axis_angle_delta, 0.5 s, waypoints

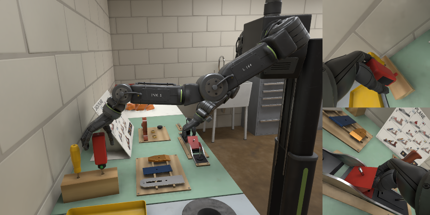R 392 -49 883, -1 7 -100, 99 11 0, 5, tips 13 30 104, 20 48 106, 5 47 105, -8 34 53, -18 33 48. L 718 327 1039, 0 0 -100, -95 -31 0, 72, tips 13 3 105, 18 -82 106, 3 -82 105, -10 -82 102, -24 -83 89. Base. Camera 427 993 1357, 10 -96 -27, -100 -9 -3

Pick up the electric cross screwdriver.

right position: 0.0 0.0 0.0; rotation: 0.03 -0.10 0.99 0.5; gripper: 0.3; thumb: 0.0 0.2 -0.1; index: -0.1 -0.2 -0.1; middle: 0.0 0.0 -0.1; ring: 0.0 0.0 0.0; little: 0.0 0.0 0.0
left position: 0.0 0.0 -0.1; rotation: 0.07 -0.65 0.75 0.8; gripper: 5.6; thumb: 0.0 -0.8 0.0; index: 0.0 0.8 0.0; middle: 0.0 1.0 0.0; ring: 0.0 1.0 0.0; little: 0.0 0.4 0.2
base: 0.0 0.0 0.0
